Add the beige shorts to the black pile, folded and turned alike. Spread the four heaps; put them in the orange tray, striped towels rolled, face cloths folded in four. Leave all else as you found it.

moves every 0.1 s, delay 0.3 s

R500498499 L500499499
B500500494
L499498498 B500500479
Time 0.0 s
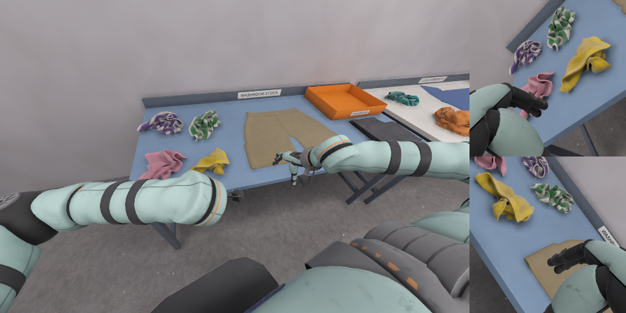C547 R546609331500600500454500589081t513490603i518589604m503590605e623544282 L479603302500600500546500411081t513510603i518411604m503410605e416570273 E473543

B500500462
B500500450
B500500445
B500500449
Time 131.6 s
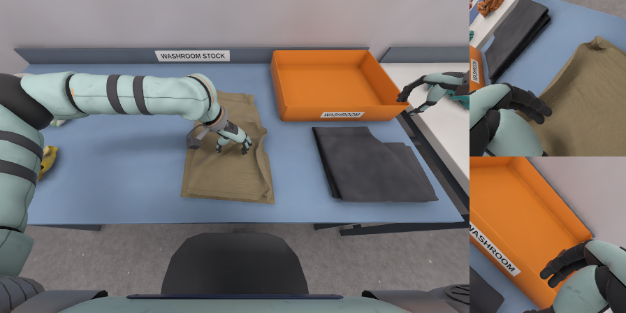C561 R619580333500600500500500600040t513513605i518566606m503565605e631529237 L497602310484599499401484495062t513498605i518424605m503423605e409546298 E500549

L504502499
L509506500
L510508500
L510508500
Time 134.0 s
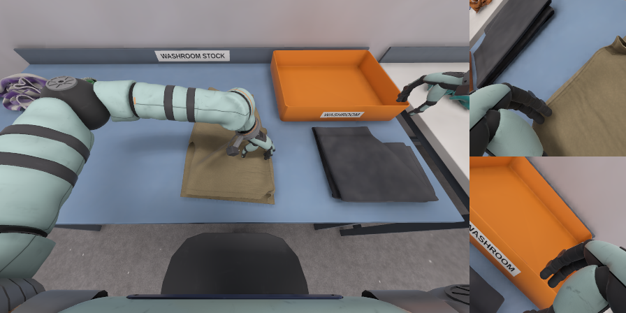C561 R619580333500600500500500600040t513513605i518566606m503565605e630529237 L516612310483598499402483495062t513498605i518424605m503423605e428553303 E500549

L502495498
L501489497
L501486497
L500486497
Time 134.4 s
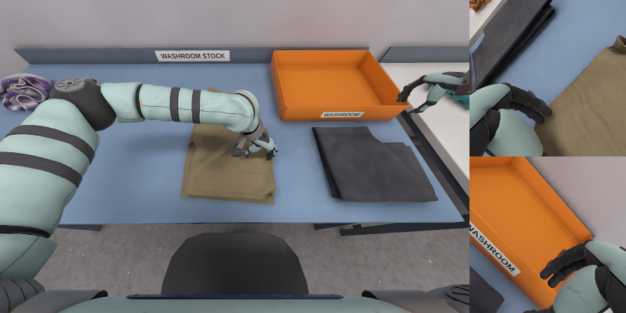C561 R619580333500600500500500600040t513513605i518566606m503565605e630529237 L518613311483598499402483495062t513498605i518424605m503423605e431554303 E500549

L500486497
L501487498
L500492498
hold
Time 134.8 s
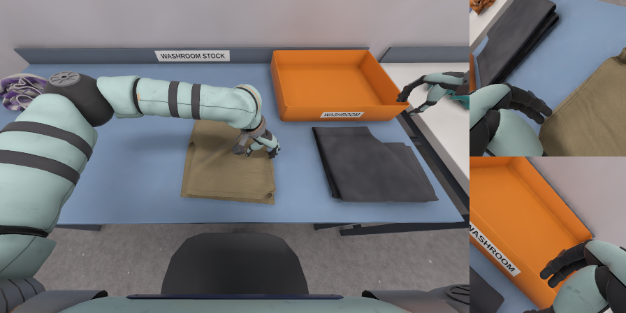C561 R619580333500600500500500600040t513513605i518566606m503565605e630529237 L518608310483598499402483495062t513498605i518424605m503423605e431550303 E500549

L499498499
hold
L498499497500501500500
L494500488500507500500
L489500479500514500500
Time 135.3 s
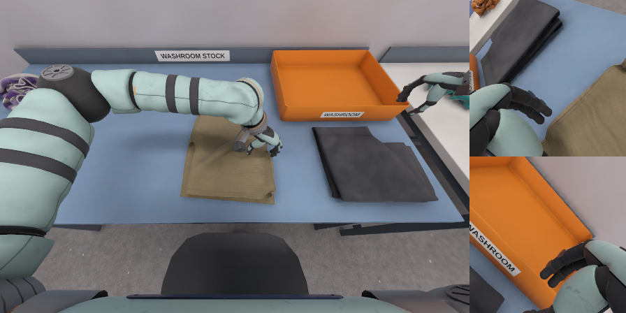C561 R619580333500600500500500600040t513513605i518566606m503565605e630529237 L519605309483599499402483495062t513498605i518424605m503423605e431548304 E500549

L487500475500516500500
L487500474500516500500
L487500473500517500500
L488501475499516500500
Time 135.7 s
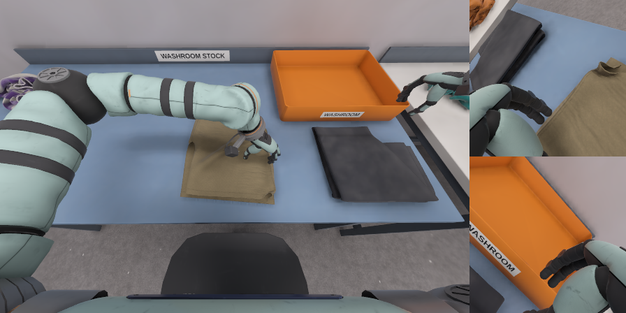C561 R619580333500600500500500600040t513513605i518566606m503565605e630529237 L516605303483598502402483509062t513498605i518424605m503423605e429549303 E500549

L494503482499509500500
L499505490
L502506493
L502506493
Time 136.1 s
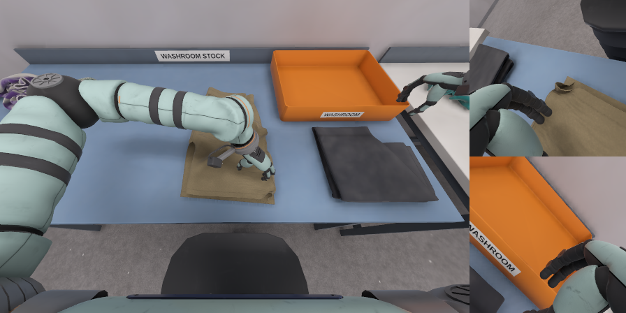C561 R619580333500600500500500600040t513513605i518566606m503565605e631529237 L511606293484599506406483531062t513498605i518424605m503423605e425551302 E500549

L501506494
L502505494
L503503493
L503501494
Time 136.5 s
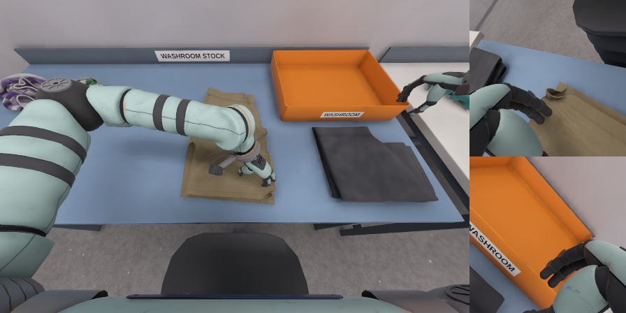C561 R619580333500600500500500600040t513513605i518566606m503565605e630529237 L512610290484599505407483532062t513498605i518424605m503423605e426553302 E500549

L504500495
L504499495
L504499494
L504500494
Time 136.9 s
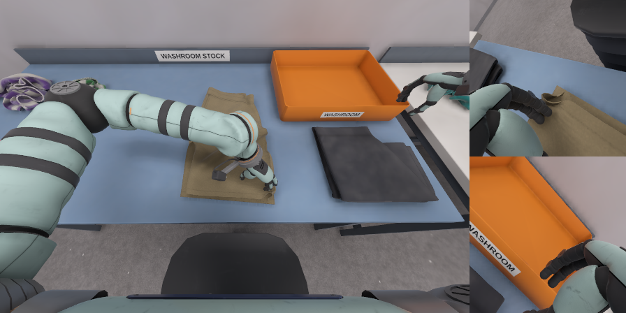C561 R619580333500600500500500600040t513513605i518566606m503565605e630529237 L514611288484599505407483532062t513498605i518424605m503423605e428555303 E500549

L503500495
L503500495
L504500494
L504500494
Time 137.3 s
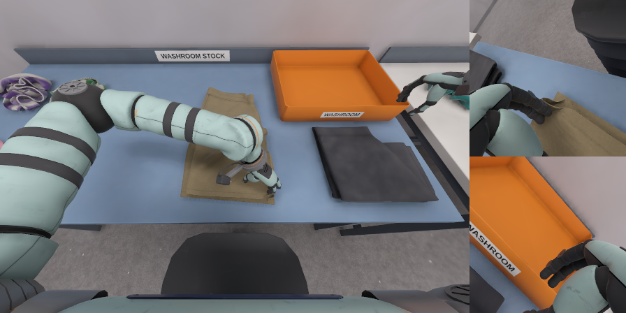C561 R619580333500600500500500600040t513513605i518566606m503565605e630529237 L516612286484599505407483532062t513498605i518424605m503423605e430555303 E500549

L503499495
L503499495
L503500495
L502501495
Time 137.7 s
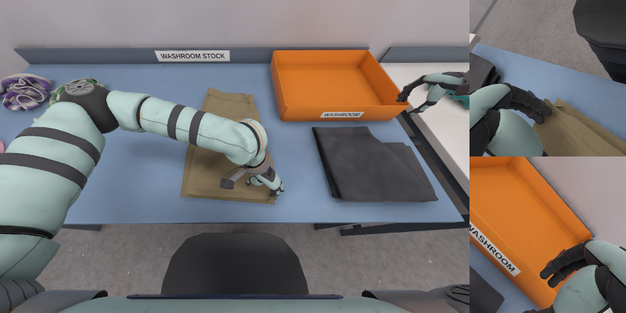C561 R619580333500600500500500600040t513513605i518566606m503565605e630529237 L518612284484599505407483532062t513498605i518424605m503423605e432555303 E500549

L502501495
L502500496
L502500496
L502500496
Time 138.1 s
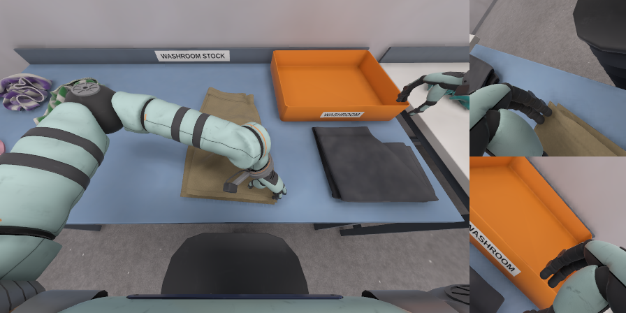C561 R619580333500600500500500600040t513513605i518566606m503565605e630529237 L519613282484599505407483532062t513498605i518424605m503423605e434556303 E500549

L501494496
L500488497
L499486498
L500486499
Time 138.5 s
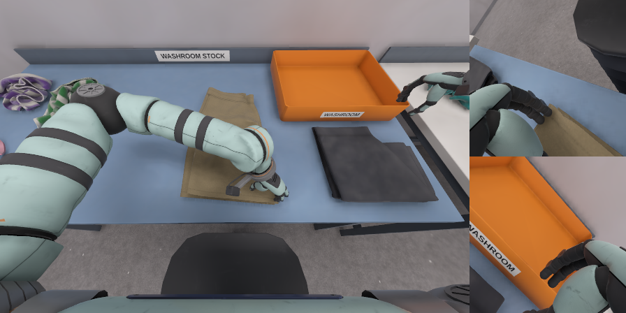C561 R619580333500600500500500600040t513513605i518566606m503565605e630529237 L521613281484599505407483532062t513498605i518424605m503423605e436556303 E500549

L500486499
L500486499
L499491498
hold
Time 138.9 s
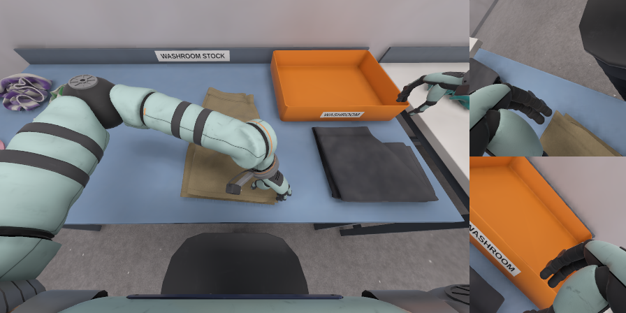C561 R619580333500600500500500600040t513513605i518566606m503565605e630529237 L521608280484599505407483532062t513498605i518424605m503423605e436552304 E500549

hold
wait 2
L488496504501494500500
L477493509501487499500
L473492510501485498500
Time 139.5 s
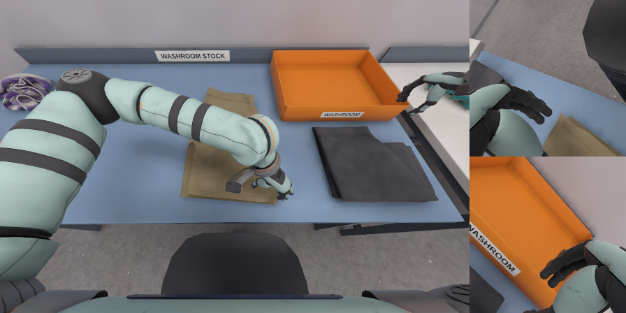C561 R619580333500600500500500600040t513513605i518566606m503565605e630529237 L521605280484599505407483532062t513498605i518424605m503423605e436550304 E500549

L472493509501485498500
L473493509501484498500
L474493509500484499500
L473493509500485499500
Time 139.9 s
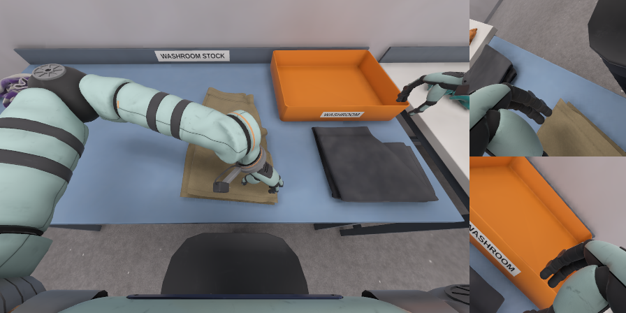C561 R619580333500600500500500600040t513513605i518566606m503565605e630529237 L513603283485599504403484516062t513498605i518424605m503423605e427547303 E500549

L473493510501485499500
L473492510501485499500
L473492509501485499500
L473493509501485498500
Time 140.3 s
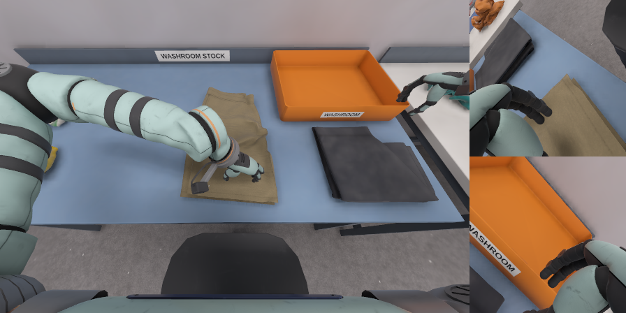C561 R619580333500600500500500600040t513513605i518566606m503565605e631529237 L501600288487599501401487492062t513498605i518424605m503423605e412544299 E500549

L473493510501485498500
L473493510501484499500
L474493510501484499500
L474493509501485499500
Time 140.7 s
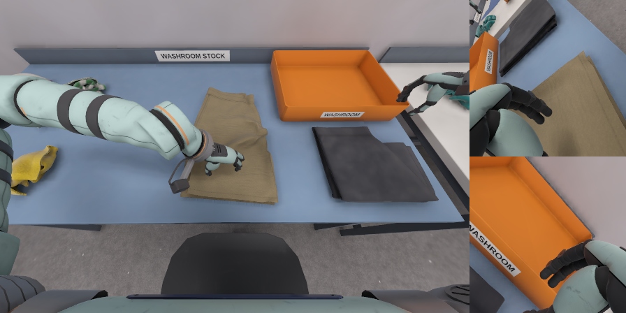C561 R619580333500600500500500600040t513513605i518566606m503565605e631529237 L490598292490599500405490469062t513498605i518424605m503423605e399541292 E500549

L473493509501485499500
L473492510501485498500
L474492510501485498500
L474493509500484499500e481520480
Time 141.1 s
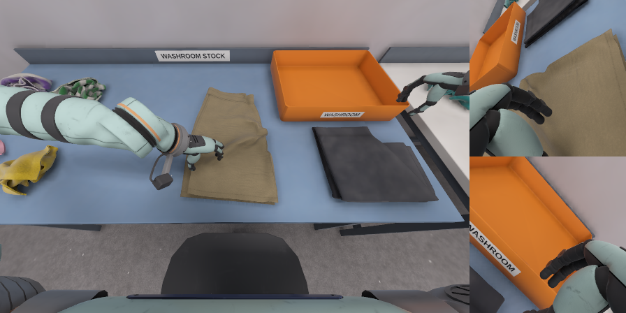C561 R619580333500600500500500600040t513513605i518566606m503565605e631529237 L478595297492600499415493447062t513498605i518424605m503423605e389538283 E500549

L473493509500484499500e481537479
L472494510501484499500e484526479
L472494510502485499500e487506479
L473493509501485498500
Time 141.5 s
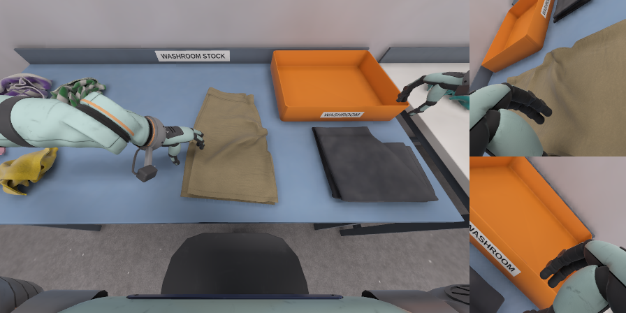C561 R619580333500600500500500600040t513513605i518566606m503565605e631529237 L467592302495600499430496429062t513498605i518424605m503423605e380539273 E500549

L474492509501484498500
L474492509501484499500
L475493509501486499500
L485496505501492499500
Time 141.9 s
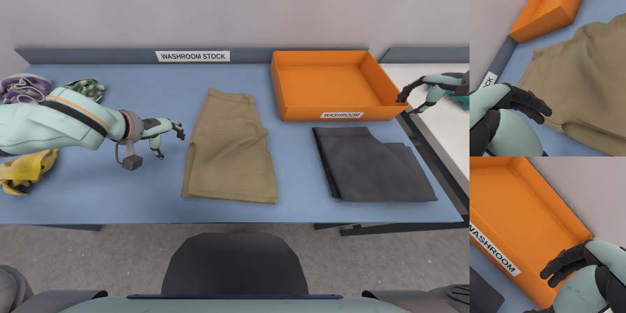C561 R619580333500600500500500600040t513513605i518566606m503565605e631529237 L455590307498600499449498414062t513498605i518424605m503423605e373544263 E500549

L495498501501497500500
hold
hold
hold
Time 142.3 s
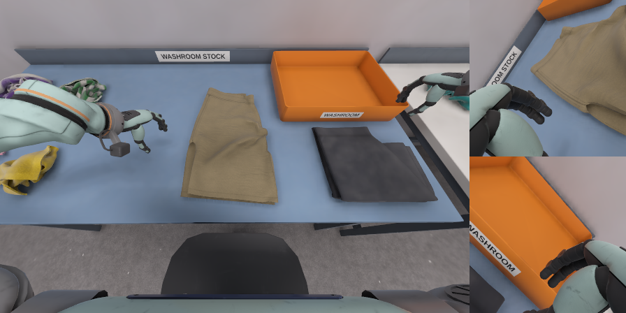C561 R619580333500600500500500600040t513513605i518566606m503565605e631530237 L446588311500600500467500406062t513498605i518424605m503423605e370539256 E500549

hold
R482501497t500495500i500504500m500504500 L503501502500499500500t500495500i500505500m500505500
R465504496500501500500 L506504506500497500500
R460505496t500496500m500504500 L508505508500497500500i500505500m500505500
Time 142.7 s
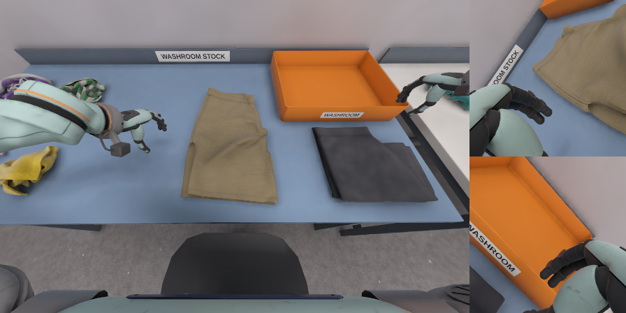C561 R619580333500600500500500600040t513513605i518566606m503565605e631530237 L446587311500600500467500405062t513498605i518424605m503423605e370539256 E500549

R460505497500501500500 L509504508500497500500t500499500i500501500m500501500
R460505497500501500500 L508504508500497500500t500495500i500503500m500502500
R460505496500501500500 L508504507500497500500t500499500i500502500m500502500
R460505496500501501500 L508504507500497500500t500497500
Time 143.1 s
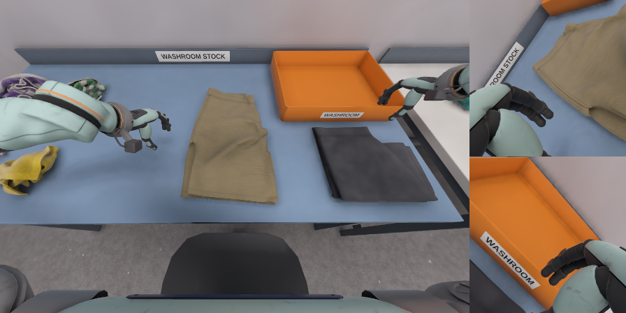C561 R605582332500600500501500600048t513509605i518569606m503569605e632534239 L449590314500600500471500404053t513494605i518428605m503428605e372542261 E500549

R460505496500501501500 L508504507501497500500t500492500i500506500m500504500
R460505496500501500500 L508504507501497500500t499500500i500499500m500501500
R460505497500501500500 L508504507500497500500t500501500i500499500
R460505497 L508504507500497499500m500499500
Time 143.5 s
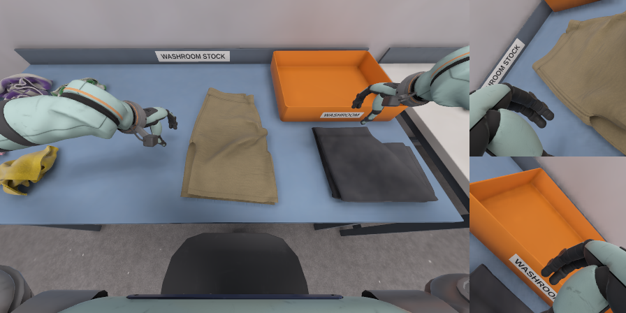C561 R587585331500600500503500600048t513509605i518569606m503570605e632543247 L452592317499600500476499403048t513491605i518430605m503430605e376547268 E500549

R460506496500501500500 L508504508501497499500
R460505496 L508504507501497500500
R460505497500501501500 L507504507500496500500
R460505497500501501500 L508504507500497500500
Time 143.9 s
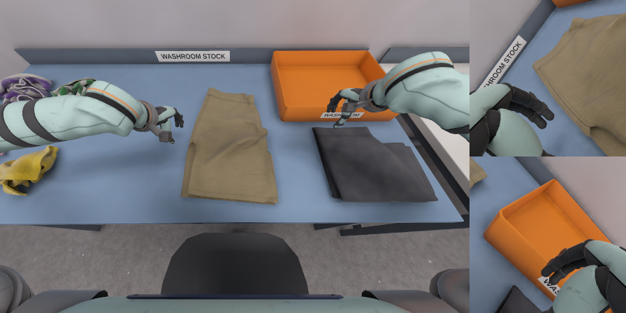C561 R569588330500600500505500600048t513509605i518569606m503570605e628552258 L456595321500600500480500402047t513490605i518430605m503431605e380550273 E500549

R460505497500501500500 L508504508500497500500
R460505496500501500500 L508504507500497500500
R460505496500501500500e470512529 L508504507501497500500
R461505497e468511527 L508503507501497500500
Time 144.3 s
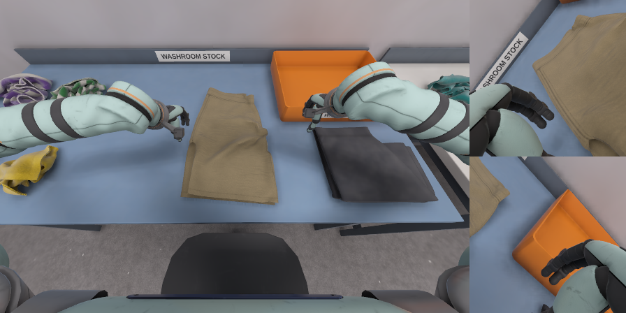C561 R554591329500600500506500600048t513509605i518569606m503570605e619558272 L459597324500600500485500401048t513491605i518430605m503431605e384554278 E500549

R463505497500501501500e469508524 L508504507500497500500
R474508497e478509514 L506506505
R486511498 L504508502
R491512498 L504508501
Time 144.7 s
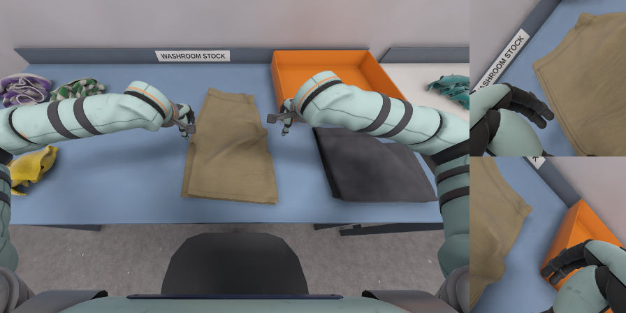C561 R534594328500600500508500600048t513509605i518569606m503570605e606562285 L463599329500600500490500400048t513491605i518430605m503431605e389556282 E500549

R492512498 L503508501
R493512498 L503508501
R492513498 L503509501
R492512499 L503509502
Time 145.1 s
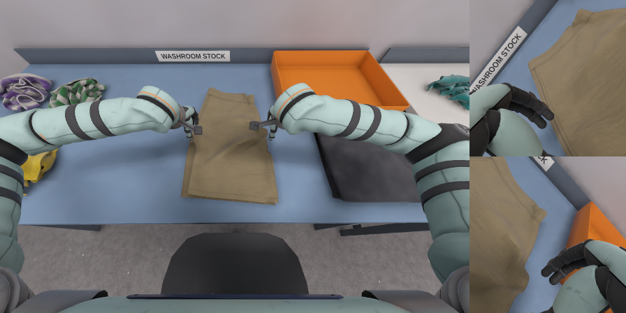C561 R527600327500600500509500600048t513509605i518569606m503570605e598566290 L465604330500600500491500400048t513491605i518430605m503431605e391559284 E500549

R492512499 L503508502
R492512498 L503508501
R492511498 L503508501
R495509499 L502506501
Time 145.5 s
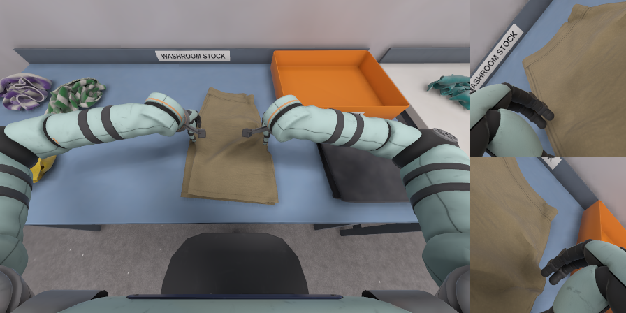C561 R524606327500600500509500600048t513509605i518569606m503570605e595571290 L466608331500600500491500400048t513491605i518430605m503431605e393562285 E500549

R498507499 L501505499
R500505499 L500504499
R501504498 L500504499
R501504498 L500504499
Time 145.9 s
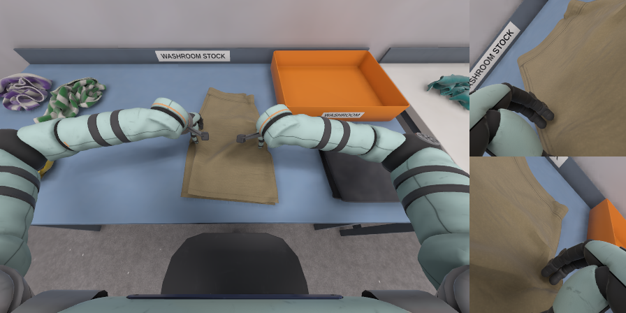C561 R521611327500600500509501600048t513509605i518569606m503570605e592575290 L467612332500600500491500400048t513491605i518430605m503431605e394565285 E500549

R500505499 L500504499
R500505499 L501504499
R500504499 L501503499
R500502499 L500501499
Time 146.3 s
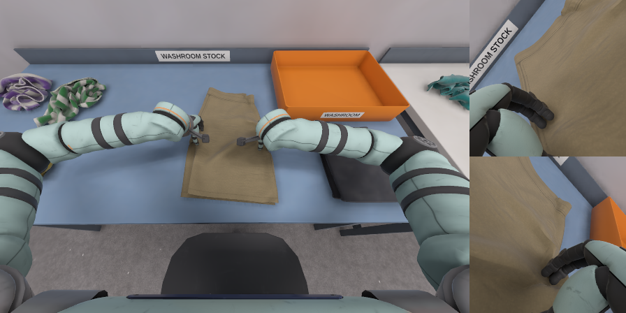C561 R521614327500600500509500600048t513509605i518569606m503570605e593576289 L467614332500600500491500400048t513491605i518430605m503431605e394567284 E500549

Lm500499500
hold
hold
hold
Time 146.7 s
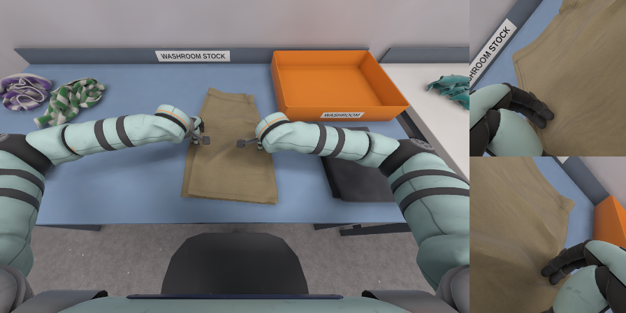C561 R521616327500600500509500600048t513509605i518569606m503570605e592578289 L467616332500600500491500400048t513491605i518430605m503431605e394568284 E500549

hold
R501499501 Lm500499500
R501500501
R501500500
hold
Ri500501499
hold
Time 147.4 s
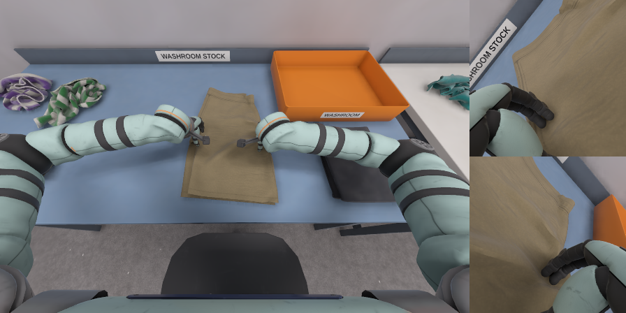C561 R521616328500600500509500600049t513509605i518569605m503570605e593578289 L467616332500600500491500400048t513491605i518430605m503430605e394568284 E500549

L500500499
R500500499 L500501499
Rt500500499
Ri499501500
R501500500i499500501
Lm500500501
Ri500500501
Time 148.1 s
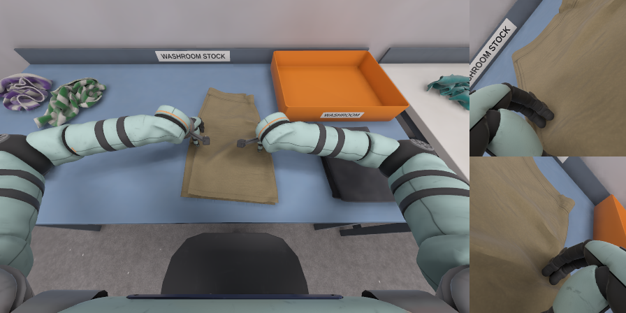C561 R521617328500600500509500600049t513508604i518570605m503570605e593578289 L467616332500600500491500400048t513491605i518430605m503430605e394568284 E500549

R500500499t499501501 L501500499
R500501499 L501501499
R500502499
Rt500502500 L500501499t499501500
hold
Ri501500500
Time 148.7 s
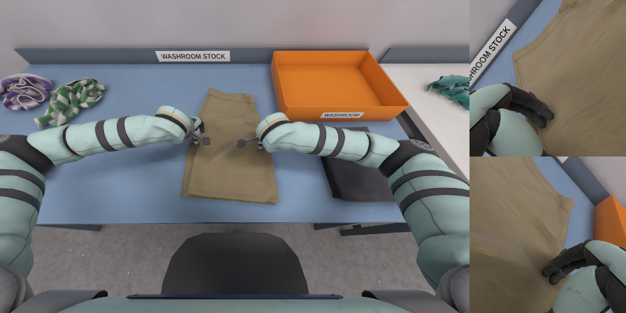C561 R521617328500600500509500600049t513508604i517570606m503570605e593578289 L467617332500600500491500400048t513491605i518430605m503430605e394569284 E500549

Rm500501501
Rt500506500i500496500m500495500 Lt500496500i500505500m500505500
hold
Ri500495500m500495500 Lt500496500i500505500m500505500
Rt500505500i500495500m500495500 Lt500496500i500505500m500505500
Ri500495500m500495500 Lt500496500i500505500m500505500
Ri500495500m500495500 Lt500496500i500505500m500505500
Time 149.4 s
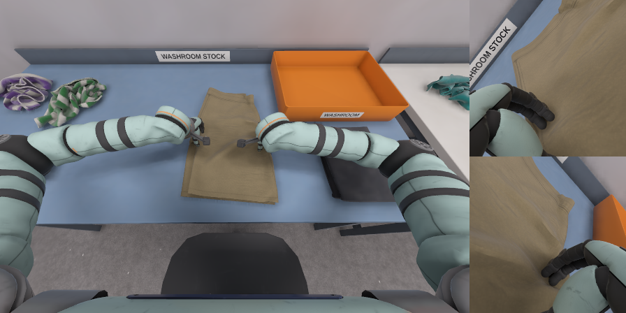C561 R521617328500600500509500600045t513510604i517568606m503567605e593578289 L467617333500600500491500400044t513489605i518433605m503432605e394569285 E500549

Rt500505500i500494500m500495500 Lt500496500i500505500m500505500
Rm500495500 Lt500495500i500505500m500505500
Rt500505500i500494500m500495500 Lt500495500i500506500m500505500
Rt500505500i500494500m500495500 Lt500494500i500506500m500505500
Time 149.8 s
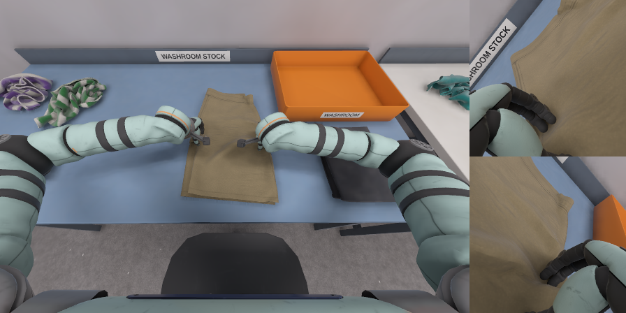C561 R521617328500600500509500600039t513512605i517564606m503562605e593578289 L467617333500600500491500400037t513487605i518437605m503437605e394569285 E500549

Rt500506500i500494500m500495500 Lt500494500i500506500m500505500
Ri500493500m500495500 Lt500494500i500507500m500505500
Rt500506500i500493500m500494500 Lt500493500i500507500m500505500
Rt500507500i500493500m500494500 Lt500493500i500507500m500505500
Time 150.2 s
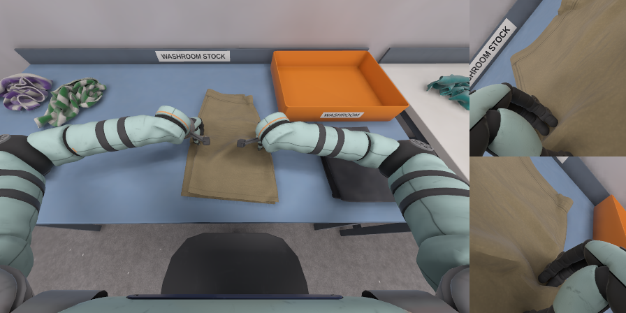C561 R521617328500600500509500600033t513514605i517559606m504557605e593578289 L467617333500600500491500400029t513484605i518442606m503442605e394569285 E500549

Rt500507499i500492499m500494499 Lt500493499i500508499m500505500
Rt500508499i500492499m500494499 Lt500492499i500508499m500505500
Rt500508499i500492499m500494499 Lt500492499i500508499m500506500
Rt500502499m500495500 Lt500497499i500508499m500506499
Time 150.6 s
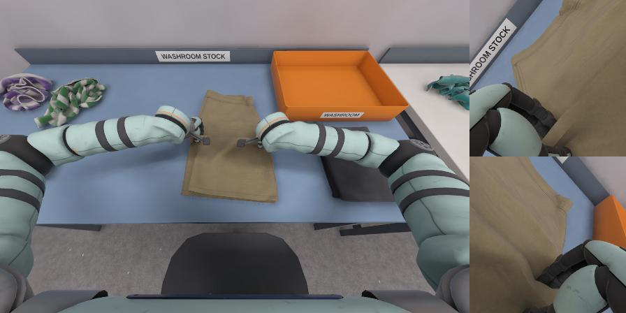C561 R521617328500600500509500600025t513516605i518554606m504552606e593578289 L467617333500600500491500400020t513479605i518447606m503446605e394569285 E500549

Ri500499499m500495500 Li500503499m500506499
Rm500495500 Lm500506499
Rt500503500m500495500 Lm500506500
Rt500502500m500494500 L500501499
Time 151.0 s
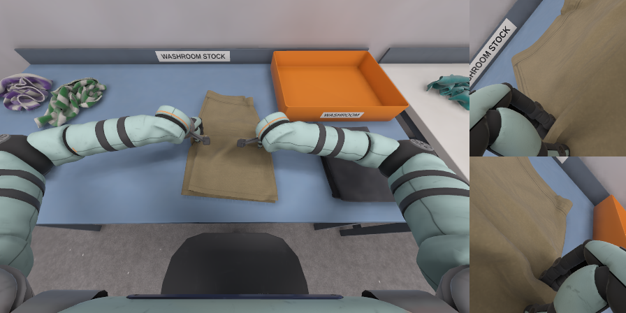C561 R521617328500600500509500600015t512520605i518547606m504546605e593578289 L467617333500600500491500400010t513476605i518453607m503452606e394569285 E500549

Rt501509499i500497499m500497498 Lt501491498i499506498m500502498
Rt502524493i499487495m501493495 Lt502475491i498516493m501507495
Rt504537484i498479489m501489492 Lt504463483i497523488m501511493
Rt505538480i498477487m501488492 Lt505461479i497524486m501512493
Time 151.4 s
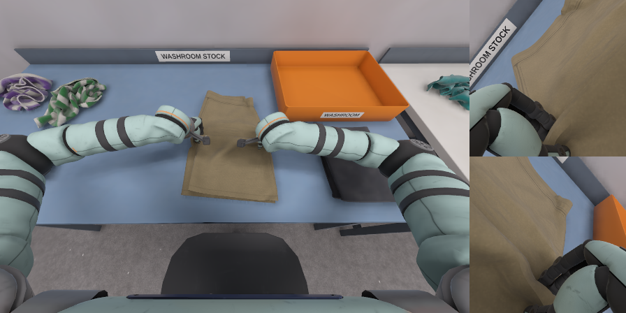C561 R521617328500600500509500600013t512519605i518547605m503542606e593578289 L467617333500600500491500400009t513477605i518454606m503456606e394568285 E500549

Rt505536482m500488493 Lt505463479
Rm501487493 Lt505463478m499512493
Rt505536481i498479488m501486493 Lt505462478i497524486m500513493
Rt505537480
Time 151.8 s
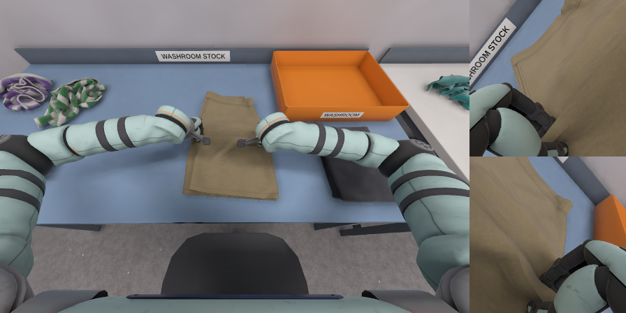C561 R521617328500600500509500600004t513525604i518541603m504540604e593578289 L467617333500600500491500400002t513473604i518459604m505457604e394569285 E500549

Ri498477488m502485492 Lm500514493
Rt505538480i498477487 Lt506461478i497525485
hold
Rt506540479i497476486 Lm501514492
Rm502486491
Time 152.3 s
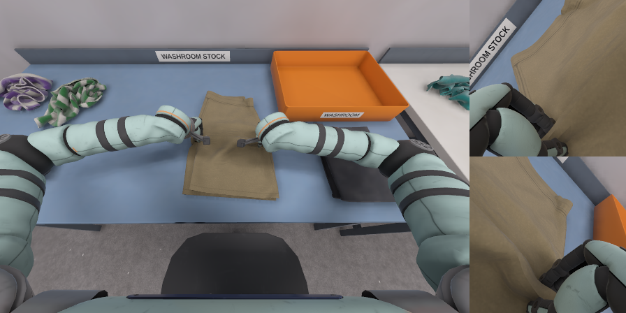C561 R521617328499600500509500600003t513525604i517541604m503539605e593578289 L467617333500600500491500400001t512473604i518460605m503458605e394569285 E500549

Lt506459477m501514492
Ri497476485
R501502499
Li497525484m502514492
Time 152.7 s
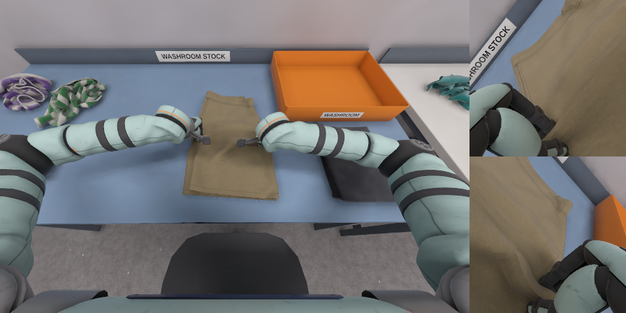C561 R521617328499600500509500600003t512525604i518540605m503539606e593578289 L467617333500600500491500400001t513473605i518461605m503459605e394569285 E500549

Ri497476485
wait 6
R501495499 L500494499
R501488499 L500487499
R501483499t506541478 L500483498
R500481498 L500481498
R500482498 L500481498
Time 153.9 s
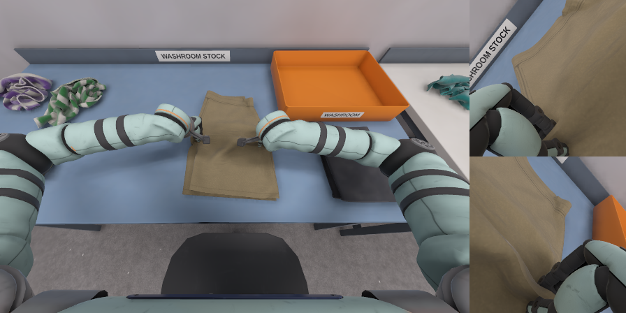C561 R521615328500600500509500600002t512525604i518540605m503539606e593577289 L467615332500600500491500400001t513474605i517461605m503459605e394568284 E500549

R500482499 L500482498
R500482499 L500482499
R500482499 L500482499
R500482499 L500482499
